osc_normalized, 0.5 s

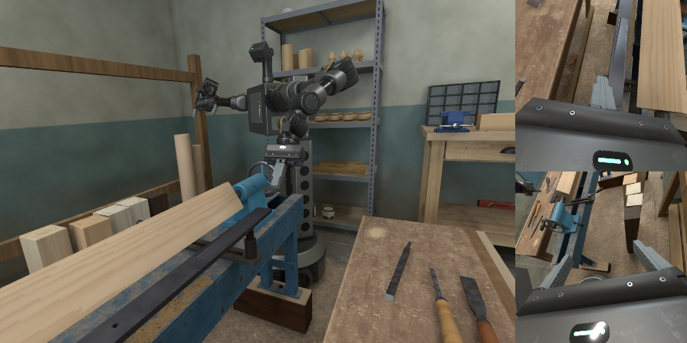R 421 -60 1068, 29 74 -61, 88 -45 -13, 110. L 341 831 879, 50 50 -71, 70 -71 0, 0. Camera 589 1488 1082, -28 -93 -23, -95 30 -6

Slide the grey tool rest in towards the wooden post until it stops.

[0.000, 0.000, 0.000, 0.000, 0.000, 0.000, -1.00, 0.114, 0.084, -0.240, 0.000, 0.000, 0.000, 1.00]
